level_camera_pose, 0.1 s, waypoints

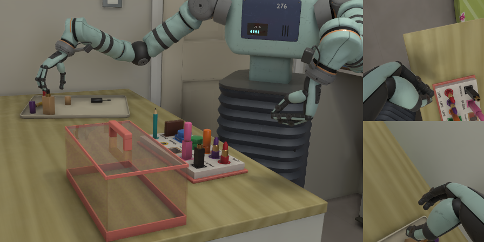R -401 285 1367, 1 100 -1, -76 0 -64, 42, tips 13 12 105, 20 66 105, 6 67 105. L 215 237 915, -79 47 40, -42 -88 21, 0, tips 10 -34 103, 18 -38 104, 3 -42 105. Base. Camera 1195, 1 27 96, 100 -4 0
R400571592501600499424500436042t500500500i500500500m500500500 L554559479421547540458412521000t500500500i500500500m500500500 B500500500

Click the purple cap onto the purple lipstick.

R394571596500600500424500434043t499500500 L554559479421547540457412520000t501498499i501498500m500501499
